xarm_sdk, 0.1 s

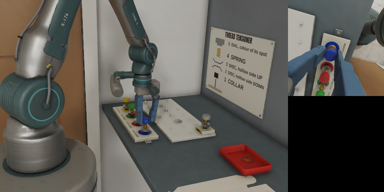R 408 -158 63, -2 -1 -100, -62 78 0, 28. Base. Camera -550 -507 517, 89 32 -33, 34 -94 2
arm.set_servo_cartesian([408.0, -158.3, 63.1, 179.7, -0.9, -141.6])
arm.set_gripper_position(264)
base.move(0.0, 0.0, 0.0)

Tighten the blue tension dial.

arm.set_servo_cartesian([414.4, -155.9, 62.8, 180.0, -0.3, -171.1])
arm.set_gripper_position(0)
base.move(0.1, -0.1, 0.0)
